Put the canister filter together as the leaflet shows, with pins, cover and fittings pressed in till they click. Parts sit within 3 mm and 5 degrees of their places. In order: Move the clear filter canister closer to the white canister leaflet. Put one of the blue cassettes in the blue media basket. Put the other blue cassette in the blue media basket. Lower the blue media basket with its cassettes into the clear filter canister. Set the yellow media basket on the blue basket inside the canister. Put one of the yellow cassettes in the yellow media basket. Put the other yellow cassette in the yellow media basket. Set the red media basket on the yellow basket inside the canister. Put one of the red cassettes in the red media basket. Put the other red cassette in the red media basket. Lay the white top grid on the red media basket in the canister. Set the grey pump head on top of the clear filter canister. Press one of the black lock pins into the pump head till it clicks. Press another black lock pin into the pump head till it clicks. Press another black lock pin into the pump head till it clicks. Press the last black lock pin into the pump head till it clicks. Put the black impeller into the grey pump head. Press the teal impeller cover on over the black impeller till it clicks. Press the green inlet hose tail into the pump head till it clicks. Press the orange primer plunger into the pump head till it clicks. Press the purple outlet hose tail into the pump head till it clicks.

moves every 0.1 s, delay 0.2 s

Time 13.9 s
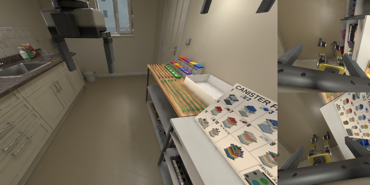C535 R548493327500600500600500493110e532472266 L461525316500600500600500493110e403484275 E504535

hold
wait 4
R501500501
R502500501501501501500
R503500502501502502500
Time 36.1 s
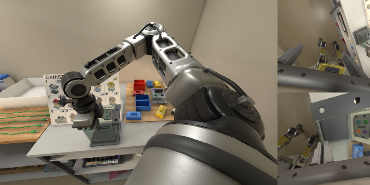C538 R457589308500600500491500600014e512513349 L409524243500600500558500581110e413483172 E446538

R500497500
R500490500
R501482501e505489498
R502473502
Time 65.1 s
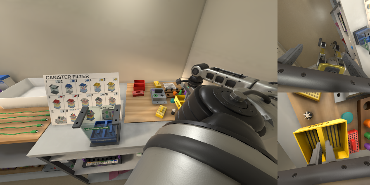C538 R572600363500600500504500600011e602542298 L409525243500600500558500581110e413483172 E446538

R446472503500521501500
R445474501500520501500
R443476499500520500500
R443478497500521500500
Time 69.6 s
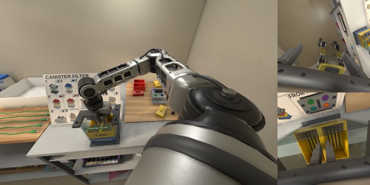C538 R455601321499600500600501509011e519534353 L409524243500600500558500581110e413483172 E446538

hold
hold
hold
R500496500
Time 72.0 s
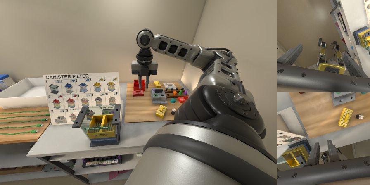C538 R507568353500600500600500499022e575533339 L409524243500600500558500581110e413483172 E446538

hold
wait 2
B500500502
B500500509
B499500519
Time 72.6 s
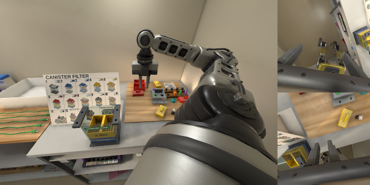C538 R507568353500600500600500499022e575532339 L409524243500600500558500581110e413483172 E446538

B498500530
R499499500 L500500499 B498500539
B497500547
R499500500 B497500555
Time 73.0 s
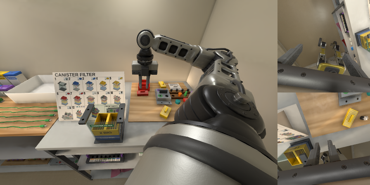C538 R506568353500600500600500499022e575532340 L409524243500600500558500581110e413483172 E446538

L500500499 B497500562
B496500567
R499500500 B496499572
B496499576
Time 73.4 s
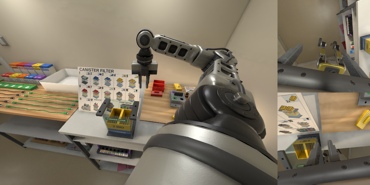C538 R506568353500600500600500499022e575532340 L409524243500600500558500581110e413483172 E446538

B496500578
B495500578
L500500499 B495500578
B496500576
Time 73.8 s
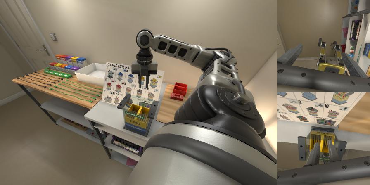C538 R506568353500600500600500499022e574532340 L409524243500600500558500581110e413483172 E446538

B496500573
B496499568
B497499563
B497500557
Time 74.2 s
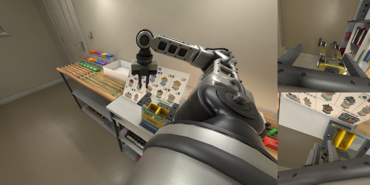C538 R506568353500600500600500499022e574532340 L409524243500600500558500581110e413483172 E446538

B497500549
B498500540
R501500500 B498500531
L500500502 B499500522
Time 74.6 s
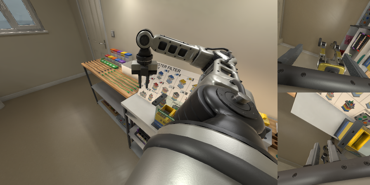C538 R506568353500600500600500499022e574532340 L409524243500600500558500581110e413483172 E446538

R501500500 B499500512
R502500500 B496500506
B485500508
B470500516
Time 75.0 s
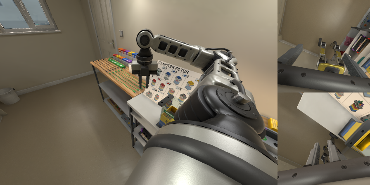C538 R507568353500600500600500499022e575532339 L409525243500600500558500581110e413483172 E446538

B458499522
R501499498 B457499523
B465499519
B481500511
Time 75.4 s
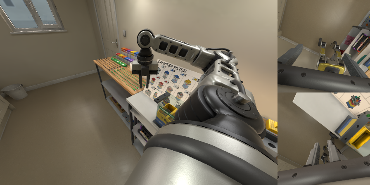C538 R506568353500600500600500499022e574533340 L409524243500600500558500581110e413483173 E446538

B495500500
B502500487
B503500474
R502500500 L501499501 B501500463
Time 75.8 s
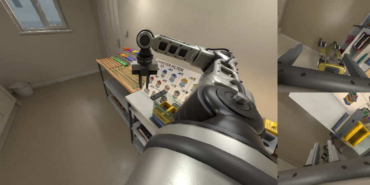C538 R507568353500600500600500499022e575532340 L409525243500600500558500581110e414483172 E446538

B500500453
R502500500 L501500501 B499500443
B499500436
B500500430
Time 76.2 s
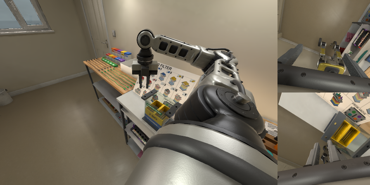C538 R507568353500600500600500499022e575533339 L409524243500600500558500581110e413483173 E446538

B500500426
B500500425
B500500426
B500500428
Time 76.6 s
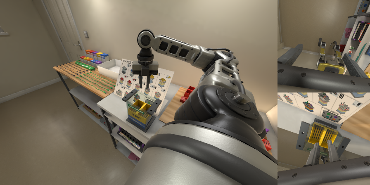C538 R507568353500600500600500499022e575533339 L409524243500600500558500581110e413483173 E446538

B500500432
B500500439
B500500448
B500500458
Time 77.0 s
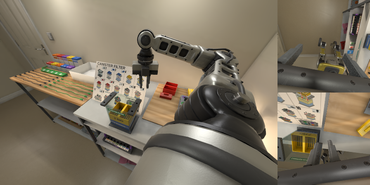C538 R507568353500600500600500499022e575533339 L409524243500600500558500581110e413483173 E446538

B500500469
R499500500 L500500499 B500500480
hold
R499500500 L499500499
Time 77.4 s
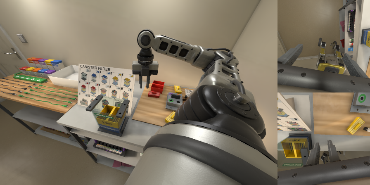C538 R507568353500600500600500499022e575533339 L409524243500600500558500581110e413483172 E446538

hold
hold
R500500500
hold
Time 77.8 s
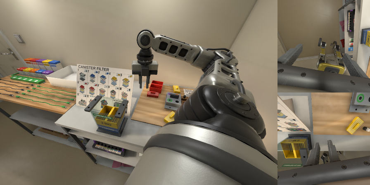C538 R507568353500600500600500499022e575532339 L409524243500600500558500581110e413483172 E446538

hold
R500502500 L500502500
R500509500e500509500 L500509500e500509500
R500518500e500518500 L500518500e500518500
R500523500e500522500 L500522500e500522500
R500523500e501521500 L500522500e500521500
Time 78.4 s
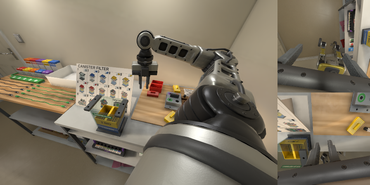C538 R507569353500600500600500499022e575533339 L409525243500600500558500581110e413483172 E446538

R500520500e500520500 L500520500e500520500
R500513500e499517501 L500514500e501516501
hold
hold
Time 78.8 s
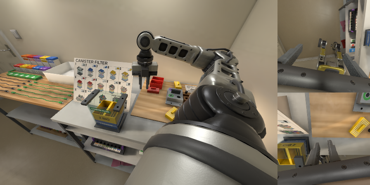C538 R507568353500600500600500499022e575532339 L409524243500600500558500581110e413482172 E446538

hold
hold
R504504505500500500508
R509507510
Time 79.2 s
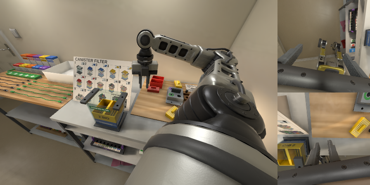C538 R507568353500600500600500499022e575532339 L409524243500600500558500581110e413483172 E446538

R518510519501501500500
R527511529502501500500
R536512536502502500500
R541512540503503500500
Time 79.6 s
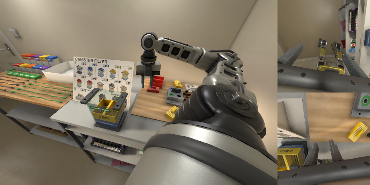C538 R514572361500600501600500498030e580534336 L409524243500600500558500581110e413483172 E446538

R544512541503502500500e514507485
R545511541503502499500
R545510540503503499500
R546510540504503500500
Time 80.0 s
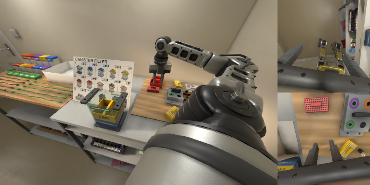C538 R533577379500600505600500494030e586536329 L409524243500600500558500581110e413483172 E446538

R546510540504502500500
R546511539503502499500
R545512539503503499500e494501506
R546513539504503499500e491500511
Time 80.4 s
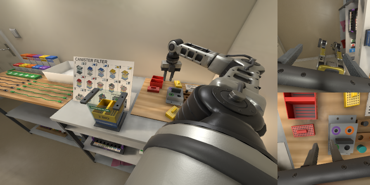C538 R554582396501600509600500490030e587535328 L409524243500600500558500581110e413483172 E446538

R545514539504502500500e487498514
R543516538503502500500e480497519
R537517533503502499500
R530518527503502499500
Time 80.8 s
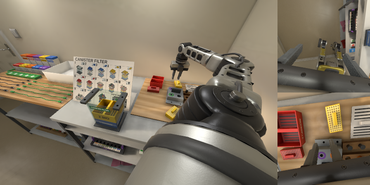C538 R574588413501599512599500486030e581535335 L409524243500600500558500581110e413483172 E446538

R520516519
R509513511
R502507505
R500502502
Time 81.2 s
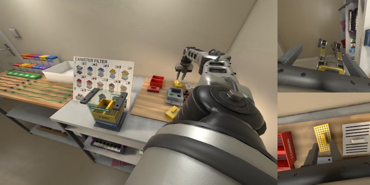C538 R584596421502599515599500485030e570534342 L409524243500600500558500581110e413483172 E446538

R500500501501500500500
hold
hold
hold
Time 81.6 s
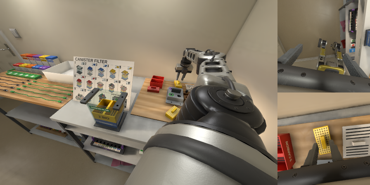C538 R584596422503599515599500485030e570534343 L409524243500600500558500581110e413483172 E446538

hold
R499503500
R499507500
R499511500
R500513500
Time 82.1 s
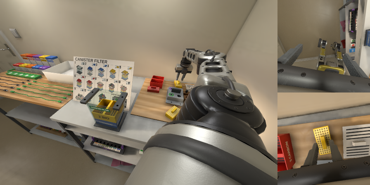C538 R584597422502599516599500485030e570534343 L409524243500600500558500581110e413483172 E446538

R500511500
R500508500500500500470
hold
R500501500
